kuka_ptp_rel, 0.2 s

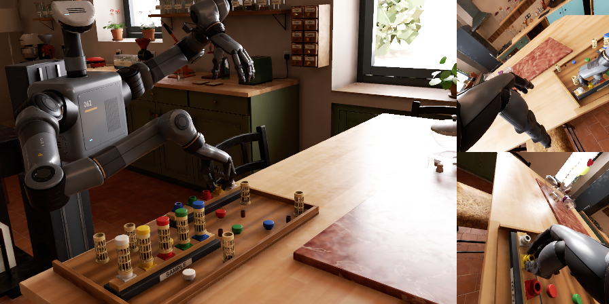R joints 41 52 -43 124 49 -72 34, 542 -64 65, 2 1 -100, 82 57 2, 12, tips 17 33 123, 25 62 124, 6 61 124, -13 43 58. L joints 90 85 -51 105 -84 83 -150, 501 162 336, 0 0 -100, -97 26 0, 96, tips 17 13 122, 29 -106 123, 6 -107 125, -18 -107 121. Torso joints 654. Camera 1047 -1196 549, -36 88 -30, 93 37 -4

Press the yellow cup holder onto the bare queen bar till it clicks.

R: PTP_REL {A1 0.50, A2 0.03, A3 0.34, A4 0.10, A5 0.57, A6 -0.51, A7 0.05}
R: GRIP(0.0)
